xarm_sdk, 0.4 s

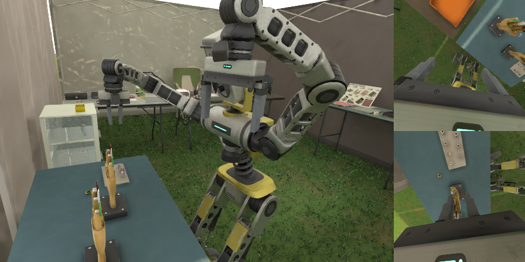R 462 -236 322, 0 0 -100, -99 16 0, 26. L 389 330 478, 0 0 -100, 28 -96 0, 110. Base. Camera 716 672 612, -55 -76 -33, -82 57 5
right.set_servo_cartesian([462.4, -236.4, 322.0, -179.8, 0.2, -99.0])
right.set_gripper_position(203)
left.set_servo_cartesian([389.2, 330.0, 477.6, 179.9, -0.2, 16.2])
left.set_gripper_position(850)
base.move(0.0, 0.0, 0.0)

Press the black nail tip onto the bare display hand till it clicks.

right.set_servo_cartesian([460.3, -240.0, 321.4, -180.0, 0.0, -99.0])
left.set_servo_cartesian([389.4, 330.1, 477.8, 179.9, -0.2, 16.2])
base.move(-0.1, 0.0, 0.0)
